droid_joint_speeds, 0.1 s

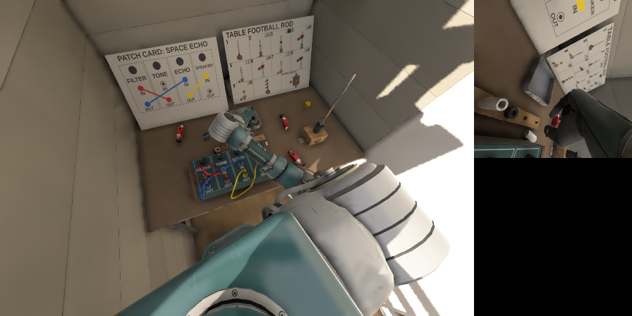R joints 9 23 -20 112 -27 -107 26, 442 -299 817, -29 -52 -80, 87 -49 0, 7, tips 15 31 124, 16 63 125, 7 44 74, -10 41 65, -21 39 59. Torso joints 697. Head -30 63. Camera 107 -34 1398, 39 -23 -89, -50 -87 0

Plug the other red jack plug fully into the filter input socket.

[-0.27, 0.04, 0.59, 0.34, 0.58, 0.30, 0.12, 0.90, 0.000, 0.000, 0.000, 0.000, 0.000, 0.000, 0.000, 0.000, 0.000, 0.000, 0.000, 0.000, 0.000, 0.000, 0.000, 0.000, 0.00, 0.00]
